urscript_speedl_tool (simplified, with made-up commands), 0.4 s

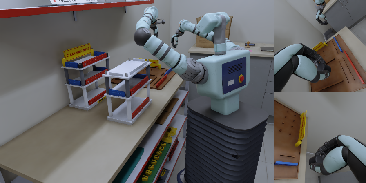R 307 375 1808, 0 100 1, -53 0 85, 16, tips 13 24 104, 18 52 105, 3 51 105. L 114 255 1460, 0 100 0, -19 0 -98, 15, tips 13 -26 104, 18 -54 105, 3 -54 105. Base. Camera 1507, -2 40 91, 100 5 0

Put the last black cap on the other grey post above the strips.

right: speedl(in_tool([0.000, 0.001, -0.001, 0.01, 0.00, -0.09]), a=5)
right: rq_move(252)
right: set_thumb([0.000, 0.000, 0.000])
right: set_index([0.000, 0.000, 0.000])
right: set_middle([0.000, 0.000, 0.000])
left: speedl(in_tool([0.000, 0.000, 0.000, 0.00, 0.00, 0.00]), a=5)
left: rq_move(254)
left: set_thumb([0.000, 0.000, 0.000])
left: set_index([0.000, 0.000, 0.000])
left: set_middle([0.000, 0.000, 0.000])
set_base([0.000, 0.000, 0.000])
